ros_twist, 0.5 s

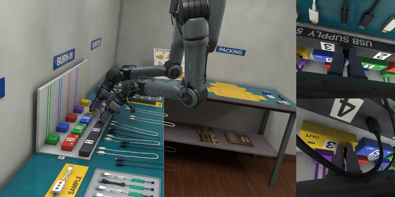R 453 -127 49, 42 30 -86, -58 81 0, 10. L 366 11 49, 51 0 -86, 0 100 -1, 15. Base. Camera 148 1327 605, 1 -95 -30, -99 -5 14

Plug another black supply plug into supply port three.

right_twist: {linear: {x: 0.007, y: 0.003, z: 0.014}, angular: {x: 0.02, y: -0.02, z: 0.00}}
right_gripper: {position: 0.000}
left_twist: {linear: {x: 0.008, y: -0.003, z: 0.014}, angular: {x: 0.00, y: -0.04, z: 0.00}}
left_gripper: {position: 0.000}
cmd_vel: {linear: {x: 0.000, y: 0.000}, angular: {z: 0.000}}
